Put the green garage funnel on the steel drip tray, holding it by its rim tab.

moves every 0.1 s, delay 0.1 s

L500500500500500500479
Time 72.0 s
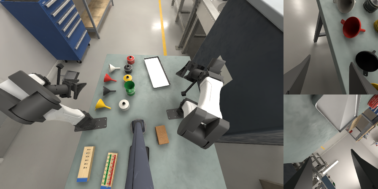C562 R566630356471554579419442510075 L399633347541572556586489451075

L504500497499504504500
L510501492496511511500
L519500487495520519500
L528498482494529526500
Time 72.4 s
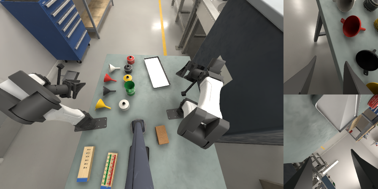C562 R566630356471554579419442510075 L400634346541574554585490448054

L537492480496537534500
L545488478499544540500
L552487477501548544500
L555485476503551546500
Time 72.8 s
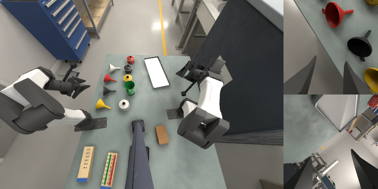C562 R566630356471554579419442510075 L415631342533586539557515419054

L554485476505552547500
L552486478507553548500
L548486480509554548500
L543485483511553549500
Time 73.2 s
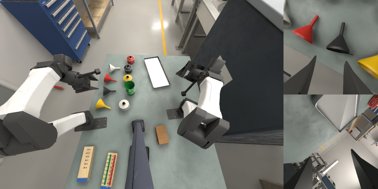C562 R566630356471554579419442510075 L435627336519592533502533406054

L541481486514553549500
L543476488518553548500
L547477488520552546500
L551479486521550543500
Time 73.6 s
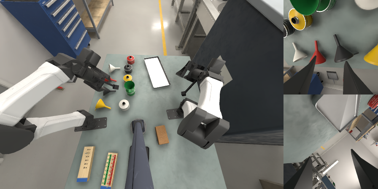C562 R566630356471554579419442510075 L457621329503590544431534435054

L553482484522545537500
L553484484521541531500
L549497487515534523500
L541516490505526516500
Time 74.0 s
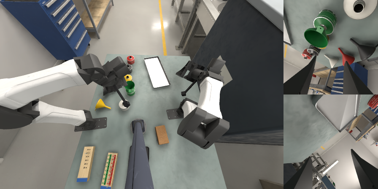C562 R566630356471554579419442510075 L476617322503581558404518479054

L528528496499516511500
L515529503497507508500
L508522504497503505500
L503517502
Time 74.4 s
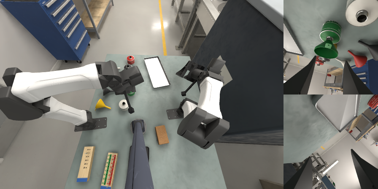C562 R566630356471554579419442510075 L482623321501582558401508490054

hold
L500511501498501502500
hold
L503512502498502501500
L507516503497503500500
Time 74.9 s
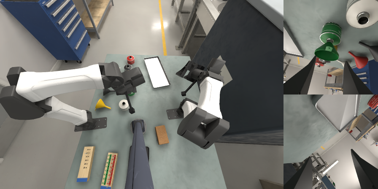C562 R566630356471554579419442510075 L482624321501582557401508490054

L510523505496504501500
L511531507494504501500
L508536509493503503500
L504537509493502503500
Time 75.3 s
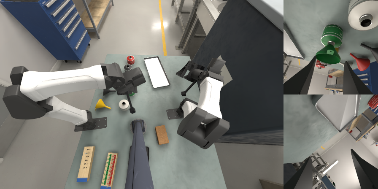C562 R566630356471554579419442510075 L484628323501583556401507492054

L500534507494501504500
L497528505495501504500
L497521502
hold
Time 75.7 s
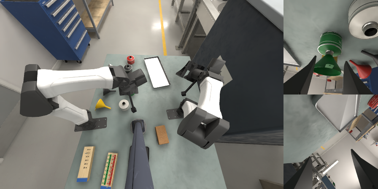C562 R566630356471554579419442510075 L484635325498585552400503491054

hold
hold
L500509500498500501460
L499509500498500502460
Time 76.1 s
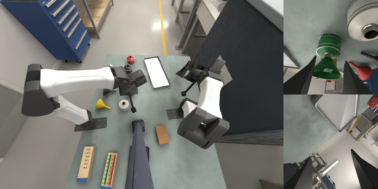C562 R566630356471554579419442510075 L483637325498585552400503491054

L499509500498500502462
hold
hold
L496500498497500502500
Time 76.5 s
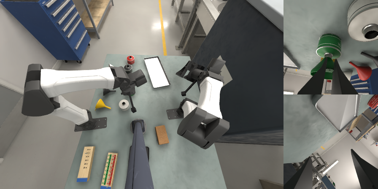C562 R566630356471554579419442510075 L483637325497585552400502491014

L491486496497501504494
L488474494496501505500
L487463494
L491459495
L492461494496500503500
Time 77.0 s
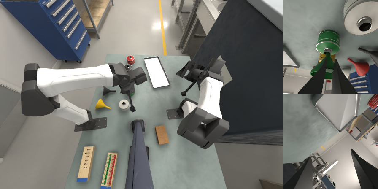C562 R566630356471554579419442510075 L482632325496586551400500491014

L511460499495497493500
L542457509494491476500
L566459522492487462500
L577468534489485454500
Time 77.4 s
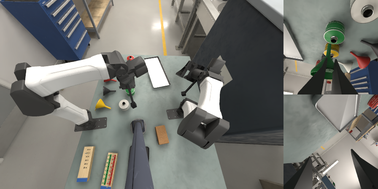C562 R566630356471554579419442510075 L486619326502587550401509489014

L579477542486487451500
L578482547484490450500
L576483549483492449500
L575483550482494448500
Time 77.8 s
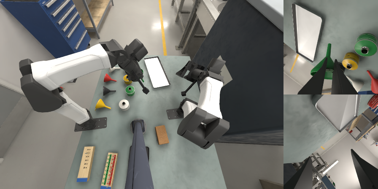C562 R566630356471554579419442510075 L505615339533585540417546470014

L572482552481494448500
L569483556480493449500
L563494559478492454500
L555508561477490461500
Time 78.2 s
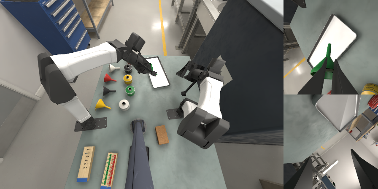C562 R566630356471554579419442510075 L519614352559574532441567456014

L544524554479491471500
L530539544484492482500
L517542529489495490500
L508537515493497496500
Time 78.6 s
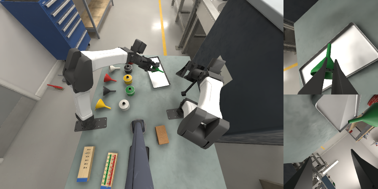C562 R566630356471554579419442510075 L530628367571566524461566436014

L504524508496499498500
L502514504
hold
hold
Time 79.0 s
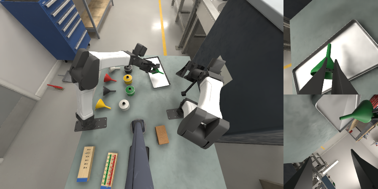C562 R566630356471554579419442510075 L531631368572565523462565435014

L500513502498500499500
L502514504501501498500
L504517505504503496500
L503525504505504496500
L501533502504504497500
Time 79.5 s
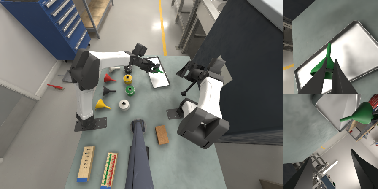C562 R566630356471554579419442510075 L532631369574563525463568437014

L499537500503504498500
L497536499
L496533498501503499500
L495529498500503500500
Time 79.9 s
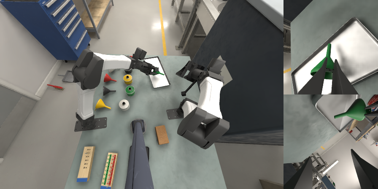C562 R566630356471554579419442510075 L532637368575562524463570439014

L495524499
hold
hold
L495520499498501501530
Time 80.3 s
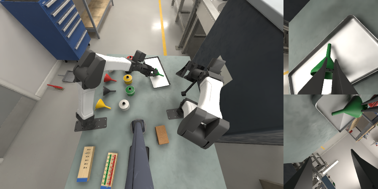C562 R566630356471554579419442510075 L532640368576560524463571440014

hold
hold
hold
L495515498
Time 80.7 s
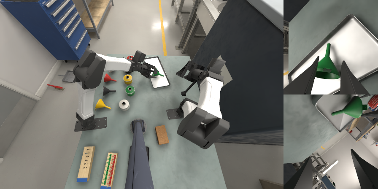C562 R566630356471554579419442510075 L532641368576560524463571440044

L490502491497501502500
L484488484497502503500
L478477478496502503500
L474463474
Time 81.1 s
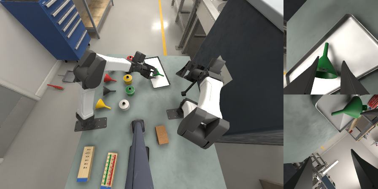C562 R566630356471554579419442510075 L531642367575562523462570439044

L471450474499503501500
L469447475
L468453477499502500500
L468461480499502500500
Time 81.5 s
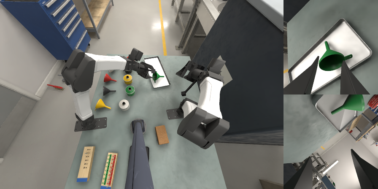C562 R566630356471554579419442510075 L524629361575562522461569439044

L472470485499501500500
L478477490499501500500
L484485492
L488491492499501501500
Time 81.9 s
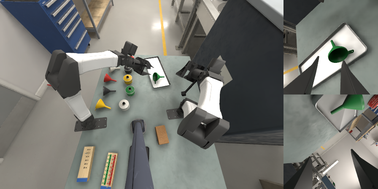C562 R566630356471554579419442510075 L518619359576561524462570440044

hold
hold
hold
L494493494
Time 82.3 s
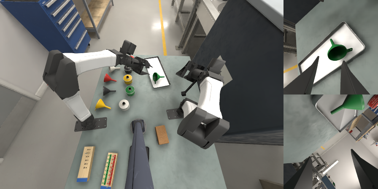C562 R566630356471554579419442510075 L517619358575562523461569439044

hold
hold
hold
hold
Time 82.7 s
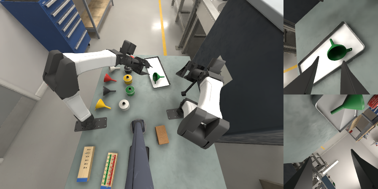C562 R566630356471554579419442510075 L517620358575562523461569439044

hold
hold
hold
hold
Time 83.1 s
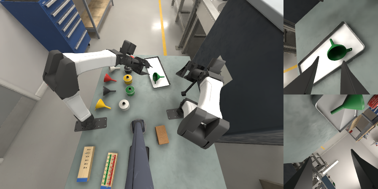C562 R566630356471554579419442510075 L517620358575562523461569439044

done
